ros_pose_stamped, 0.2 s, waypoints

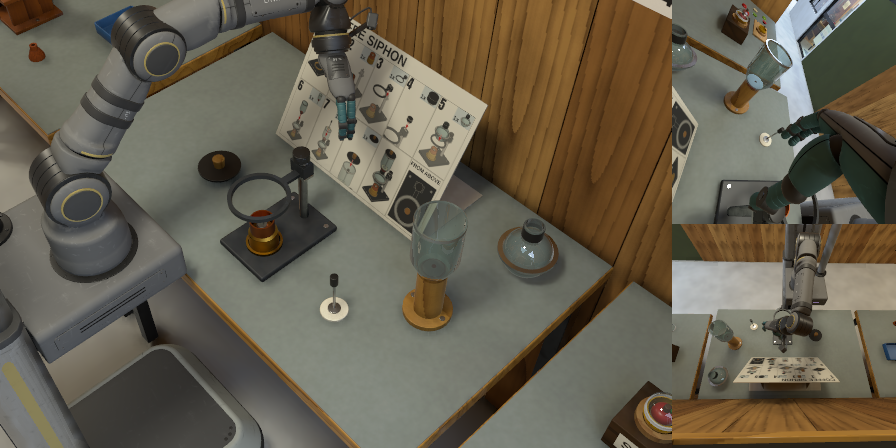R 489 -166 262, 0 1 -100, -56 -83 -1, 71, tips 12 -3 104, 18 81 105, 3 81 105. Base. Camera -213 -915 1178, 44 48 -76, 74 -68 0
pose: {position: {x: 0.4894, y: -0.1663, z: 0.2624}, orientation: {x: -0.956, y: 0.292, z: 0.002, w: 0.005}}
gripper: {position: 0.0707}
thumb: {thumb_x: 0.0124, thumb_y: -0.0025, thumb_z: 0.1041}
index: {index_x: 0.0176, index_y: 0.0808, index_z: 0.1052}
middle: {middle_x: 0.0035, middle_y: 0.0808, middle_z: 0.1050}
base: {forward: 0.0000, left: 0.0000, turn_left: 0.000}

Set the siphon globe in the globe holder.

pose: {position: {x: 0.5462, y: -0.2050, z: 0.2424}, orientation: {x: -0.997, y: 0.083, z: 0.001, w: 0.001}}
gripper: {position: 0.0699}
thumb: {thumb_x: 0.0128, thumb_y: -0.0019, thumb_z: 0.1040}
index: {index_x: 0.0176, index_y: 0.0808, index_z: 0.1050}
middle: {middle_x: 0.0035, middle_y: 0.0805, middle_z: 0.1048}
base: {forward: 0.0003, left: 0.0003, turn_left: 0.001}
